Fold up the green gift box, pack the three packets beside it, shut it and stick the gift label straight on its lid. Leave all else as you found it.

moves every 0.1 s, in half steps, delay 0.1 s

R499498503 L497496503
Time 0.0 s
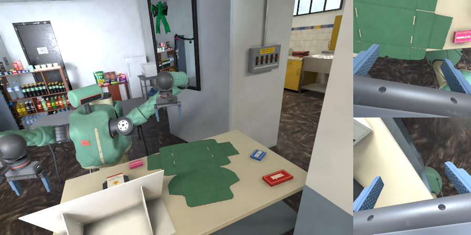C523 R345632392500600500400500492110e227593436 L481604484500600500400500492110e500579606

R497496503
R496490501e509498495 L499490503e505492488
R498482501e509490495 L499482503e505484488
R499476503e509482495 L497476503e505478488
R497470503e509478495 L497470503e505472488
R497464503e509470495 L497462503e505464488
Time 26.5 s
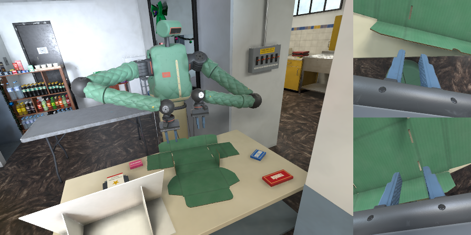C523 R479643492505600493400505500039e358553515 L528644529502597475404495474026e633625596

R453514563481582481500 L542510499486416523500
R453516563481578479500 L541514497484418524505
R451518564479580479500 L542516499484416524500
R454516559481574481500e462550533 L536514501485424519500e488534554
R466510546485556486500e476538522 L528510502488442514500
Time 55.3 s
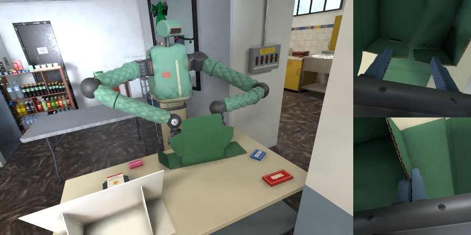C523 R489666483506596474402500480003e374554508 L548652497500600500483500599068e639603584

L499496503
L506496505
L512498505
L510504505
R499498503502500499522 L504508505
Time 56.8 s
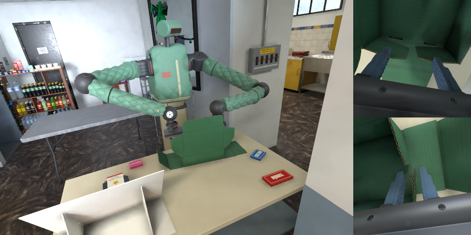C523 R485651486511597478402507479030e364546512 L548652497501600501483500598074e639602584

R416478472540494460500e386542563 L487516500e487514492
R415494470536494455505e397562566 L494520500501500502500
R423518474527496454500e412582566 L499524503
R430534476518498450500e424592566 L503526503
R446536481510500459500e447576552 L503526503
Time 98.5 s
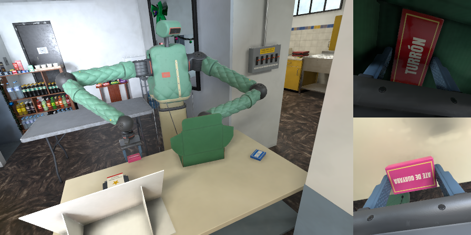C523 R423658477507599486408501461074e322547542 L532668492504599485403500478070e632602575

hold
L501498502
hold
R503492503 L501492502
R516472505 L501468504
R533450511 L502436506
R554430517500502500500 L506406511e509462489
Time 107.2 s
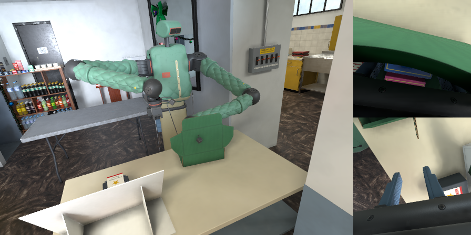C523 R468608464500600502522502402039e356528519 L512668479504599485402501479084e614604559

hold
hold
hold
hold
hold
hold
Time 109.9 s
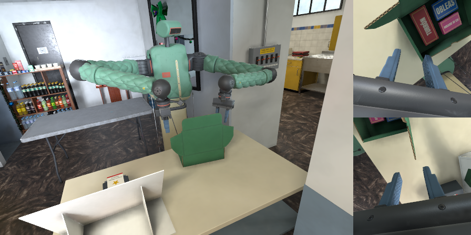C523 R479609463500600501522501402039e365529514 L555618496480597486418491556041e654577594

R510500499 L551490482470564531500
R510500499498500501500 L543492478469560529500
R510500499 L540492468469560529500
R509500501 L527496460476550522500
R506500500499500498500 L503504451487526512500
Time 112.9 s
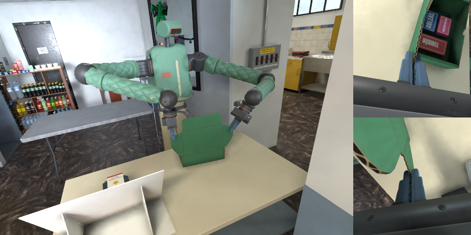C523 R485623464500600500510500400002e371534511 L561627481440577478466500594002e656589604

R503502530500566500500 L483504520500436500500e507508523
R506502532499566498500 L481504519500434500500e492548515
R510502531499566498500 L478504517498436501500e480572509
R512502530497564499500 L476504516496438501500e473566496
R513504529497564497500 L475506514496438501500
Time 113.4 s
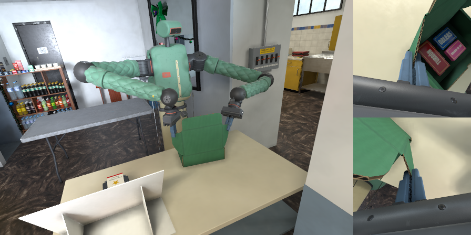C523 R486623471501600498453498412002e370531511 L558627485463576446419502559002e658594613

R516504531494570495500 L471506515494434502500
R517506533494570494500 L469506514492434502500
R518506530493566492500e517506493 L471508513490436503500
R516510531489558491500e515502493 L473510515486442502500
R512514532484548488500e509506495 L476514518480454502500
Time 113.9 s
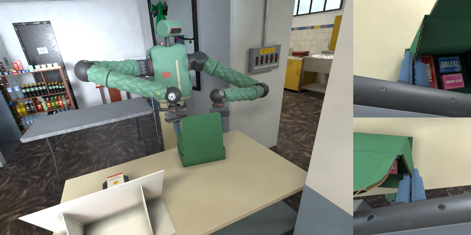C523 R491624479502599489410498457002e372530511 L552628489502569428400502499003e648611606

R504518532477534488500e501510497 L481516521475470500500
R498522534471518488500e497514499 L484520524470484497500
R492526534470506491500 L489522526467494494500
R490532535466500492500 L494526527463500491500
R489536533462498493500 L496528527463502489500
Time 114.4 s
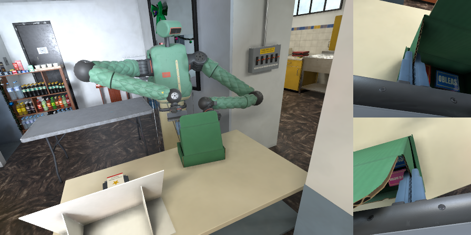C523 R493630486508593463402501482002e372531511 L547633495522547415404498474002e640626609

R491538530462498491500 L495530525461500489500e497530543
R493538525463500491500 L494530521462500491500
R493536519468500491500e514554491 L495528518468500491500
R494528514477500493520 L496520514475498493500
R495514510491500497500 L496510508
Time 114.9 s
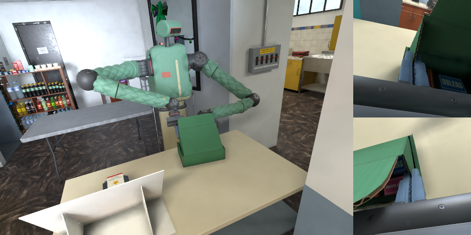C523 R491639493515573433402502481002e372543509 L546641500523512404403498476002e639634622

hold
hold
hold
R498496501500500500500
R495486510
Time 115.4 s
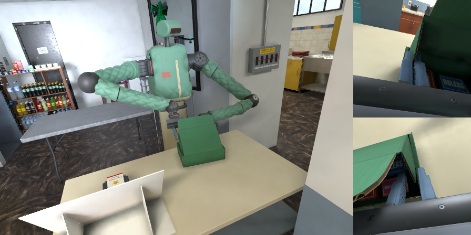C523 R491641494516570430402503481022e373546509 L546643501524507403403497476002e638635623

R486466528500498500500
R470452531510488505505
R452454521530466516500e425412541
R446460509543452522512e424388551
R455464497541448523500e447392546
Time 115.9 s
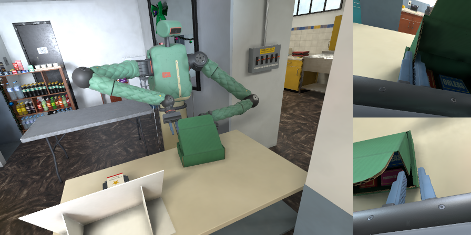C523 R485634499519577439405499469023e363536514 L546643501524507403403497476002e638635623

R470468493536448522509e485404532
R482462489533446525500e509412520
R493456490527446525500
R501452489525444526511e531456499
R517450493522438524500e528510483
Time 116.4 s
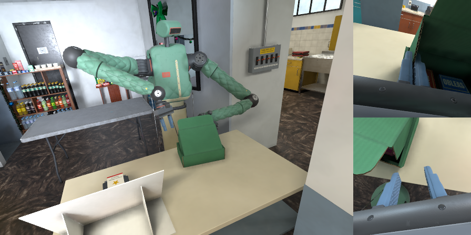C523 R477624497520596478432497426043e357510523 L546643501524507403403498476002e638635623

R529450497522434522511e528552468
R553452502526426521500e563544455
R584456507526418517507e609520447
R612466515522426510500e632516446
R625476517517440507500e644516450
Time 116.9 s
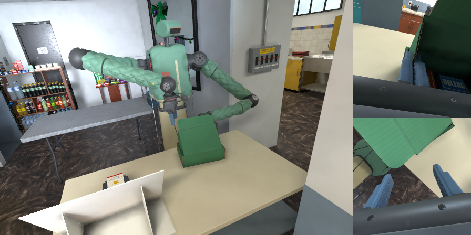C523 R492610496502599511500511401072e378514513 L546643501524507403403498475002e638635623

R625494517510464505500e638522459
R621508516e626526468
R599510515e607522479
R573508511e582518487
R535502506e544516492
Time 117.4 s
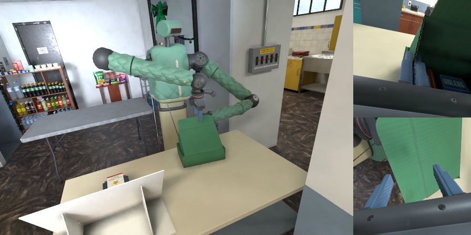C523 R523610500495598517522518404072e405517506 L546643501524507403403498476002e638635623

R510500505499500498500e523514495
hold
hold
hold
hold
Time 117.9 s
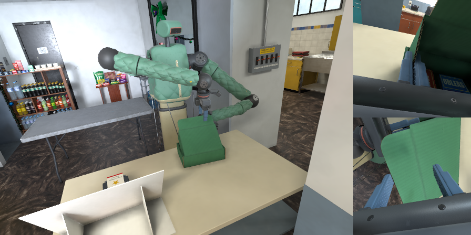C523 R528611501496598517522518404072e410518506 L546643501524507403403498475002e638636623

hold
R499496503
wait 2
R496510501
R494524500
R494528500
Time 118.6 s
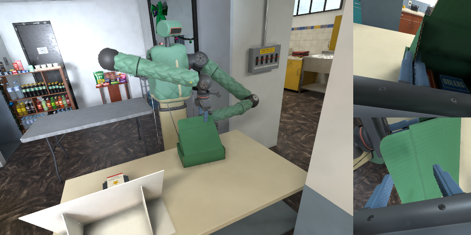C523 R528613501496598517522518404072e410518505 L546643501524507403403498476002e638635623

R496522501
R497520509
R495522516
R493524517e507518496
R495528516497498499500e511514496
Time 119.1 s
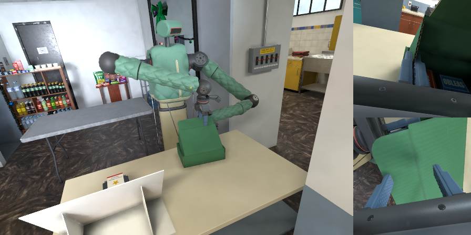C523 R527620503496598517521518404072e411523504 L546643501524506403403498475002e638636623

R495528512486498496500
R496526508473500494500
R496524501460500492500
R497522497455500491500
R498520494459498490500e523476505
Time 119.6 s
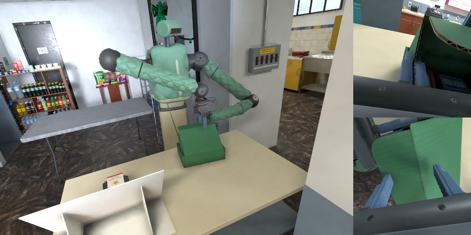C523 R527627504502600492522491403072e412517506 L546643501524506403403498475002e638636623

R499518492466498492500e527482504
R498510494480500496500 L498496501
R497502499494500500500
R495492506511500503500
R495484510525500507500
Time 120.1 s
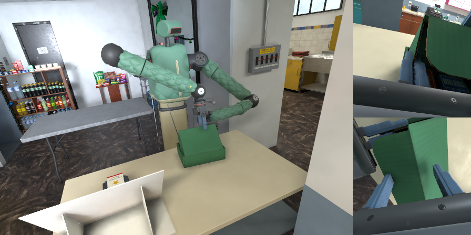C523 R527630503505597478522477405072e415513507 L546643501524507403403498475002e638636623

R495484510530500507500
R496486508527500504500 L499498503498500501520
R497490503515500502500
hold
L497496503
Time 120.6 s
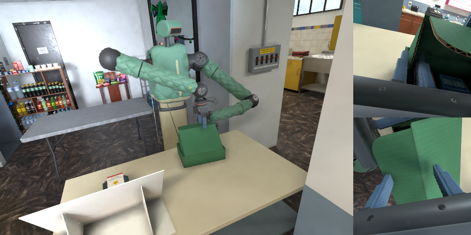C523 R527627504501600499522499402072e411518505 L546643501524507403403498475022e638636623

R499498503 L496496508
L493492530
R499498503 L494490554506500500504e512492519
L518496564531502505500e539460523
L543504558553504508507e562428522
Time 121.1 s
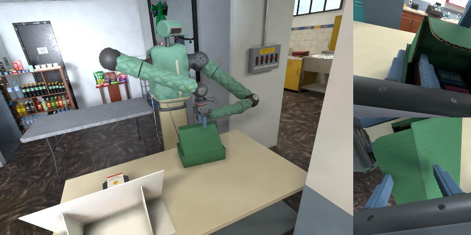C523 R527626504501600499522498403072e412518505 L547642511524516404403498476026e642632628

L549508537563510507500e566410511
L545510511563516505500e558406496
L538508494558524505507e548404487
L529506485557532501500
L523502480554538500509
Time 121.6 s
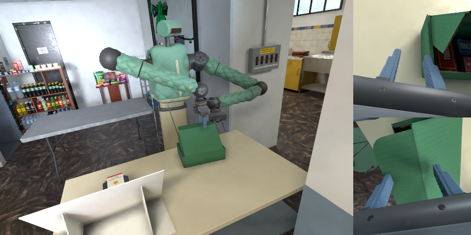C523 R527627504501600499522499402072e411518505 L559645514507566425400504495040e657608628

L514500477550550499500
L504500473543562497500
L495500470532572496508
L482502470516576499500
L474504470507580502509
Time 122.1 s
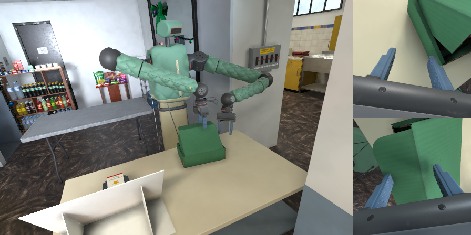C523 R527627504501600499522499402072e411518505 L561647507478587456411501546057e661594622

L470502472503582501500
L470504472498582501500
L474504477498574501504
L478502482499562503500
L484500488499542503500
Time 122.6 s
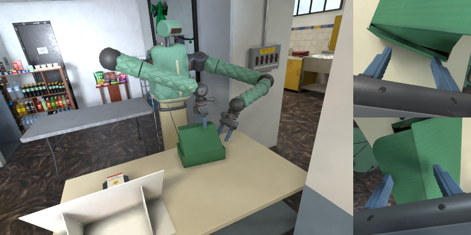C523 R527627504501600499522499402072e411518506 L553649499453587485470500595070e656594607

L493498498498518501500
L496496501
hold
hold
hold
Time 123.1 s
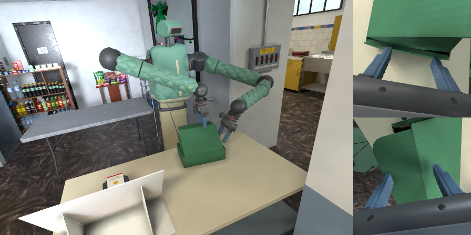C523 R527626504501600498522498402072e411518506 L552649498451586488477500597070e655595606

L489506499
L482514497e487510479
L485516498
R496500501497498499500 L494514500
R496504499487498498500e517492501 L497514503
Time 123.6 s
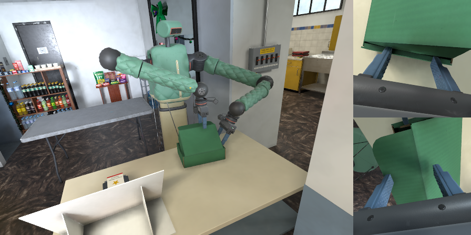C523 R527627504501600498523498403072e411518506 L550651497451586488477500597070e654596604

R494512495473500496500 L497518503
R498516492468500493500
R498520488468500493500
R501518483477500495500
R502518480486498496500
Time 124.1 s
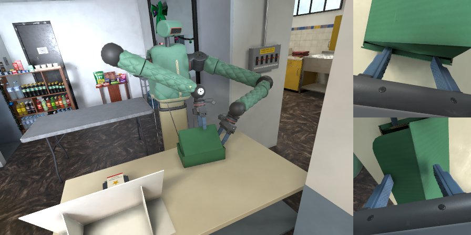C523 R527631502506597475522475406072e415513507 L550651497450586488477500597070e654596604

R504520478496498499500
R502522479503500501500e519522494
R501524483
R500526487
R498528494491500499500
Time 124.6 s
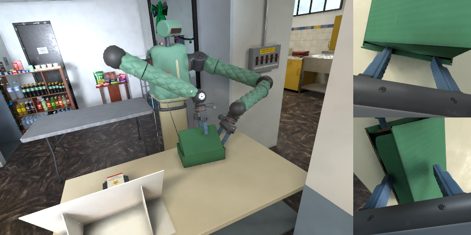C523 R528637498506596474522473406072e417516506 L550651497450586488477500597070e654596604

R497526499484500497500
R495522506477500495500
R495520510475500495500
R496518508484500497500
R497518503497500499500
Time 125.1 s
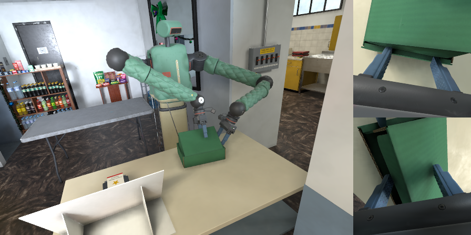C523 R528644498510591459521458412073e421520505 L550651497450586488478501597070e654596604

R496520501520500504497e505518496
R496518501539500511508
R499512503541500510500
R498510507533500506500
R497508505522500504500
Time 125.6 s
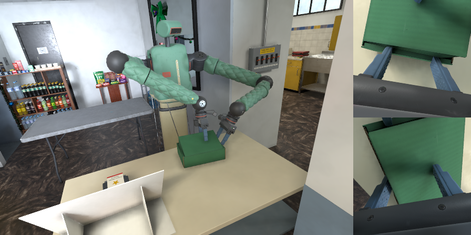C523 R527647499504598480523480405072e420523504 L550651497450586488477500597070e654596604

hold
hold
hold
hold
hold
R497506505514500504504
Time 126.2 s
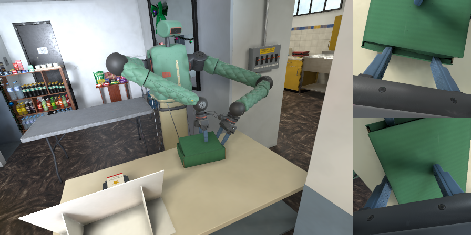C523 R527648500504599485523485404072e419525504 L550651497450586488477500597070e654596604

R496510508525500505507
R496510508527500506500e502540493
R497510509525500505500e506538494
R497508509523500505500
R496508508523500505500
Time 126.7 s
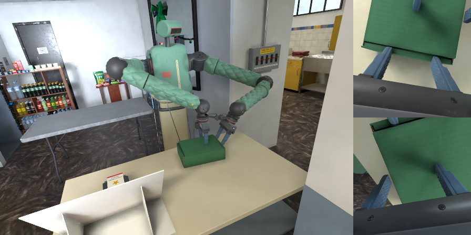C523 R527650501499600504523504403080e418530503 L550651497450586488477500597070e654596604

R497508505518500503500
R497506505511500501500
hold
R498504507 L497514503
R497476509 L497508503
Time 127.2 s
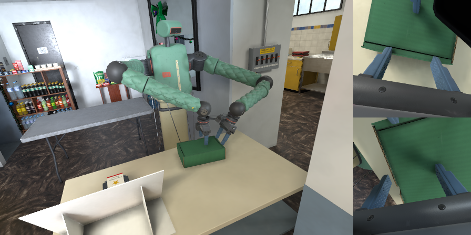C523 R527650501497599512523512403080e418535502 L550652497450586488477500597070e654596604

R488446510504500501496e490480503 L497498503
R455430489495498497500e454458508 L499484504
R418436467484498495493e418452513 L499470504501500497497
R389456449476496491500e397460518 L495458504501500496500
R380478439474496491495e395476520 L490460501502500493493
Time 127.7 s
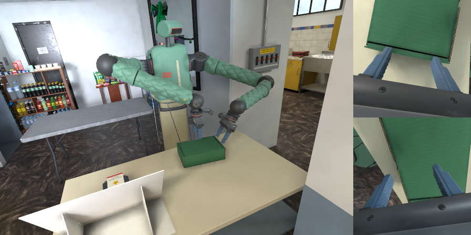C523 R512637495501600502525502403071e399522506 L551646497452587489477500597067e654594603

R378488434472496492500e394490523 L489466497503500489500
R382492430472496492494e398492528 L487470493502500487495
R386492431472496492500e399498532 L485474492503500484500
R384490432470496493495e394504538 L485474492503500484494
R380488433470496491500e390514543 L483474493503500482500
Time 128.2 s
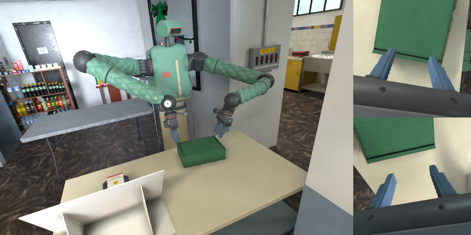C523 R480635475509597476528474407055e367518515 L547639495463592491477500597052e652589595

R378488434472494490495e392518549 L479474494505500482495
R376490434472494490500e397524552 L477474493505500482500
R378488434470496491495e402532554 L479476492505500482494
R383486434470496493500e407534557 L482478491505500482500
R383488434472496492495e417542556 L483480493505500482495
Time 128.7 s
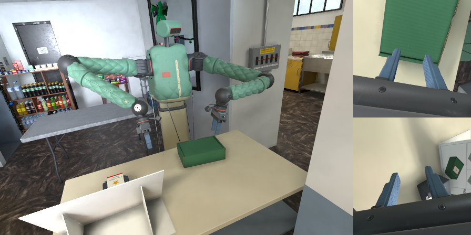C523 R450632458519587454529450418045e341522529 L543633493478597495477500597041e647586585

R383488434472496490500e413554563 L483476493503500482500
R383488434470496491496e412584568 L483476493503500482494
R382494445472496492500e424580566 L483478493505500482500
R384502459477498493500 L485476492503500482500
R414512487484498495500e458552547 L488482495502500487500
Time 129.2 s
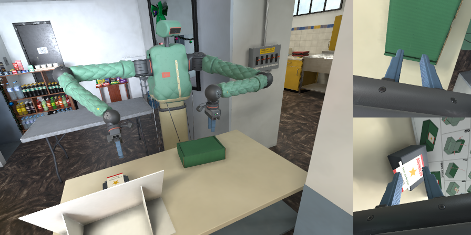C523 R417630441527571435527429435036e315538550 L537627490495600499477500597030e639581573

R447522511e476546529 L495488497501500491500
R477514514e492524509
R496502508 L505496503502500499497
hold
L501496502
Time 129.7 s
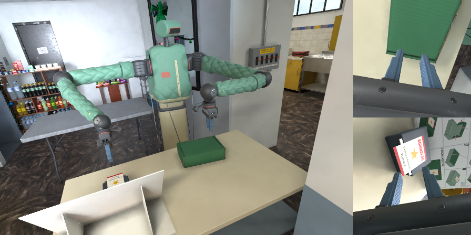C523 R406634441529567431526426438036e307546560 L536625489500600500477500597030e635578568

hold
hold
R501496504
hold
hold
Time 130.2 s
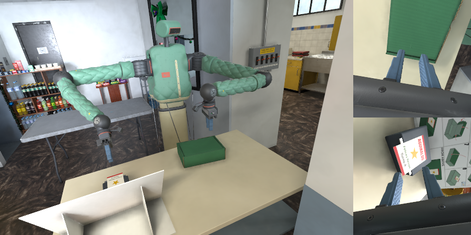C523 R406634441529567431526426438036e306546560 L536625489500600500477500597027e635578568

hold
hold
hold
R503496503 L504498505
R506496505
hold
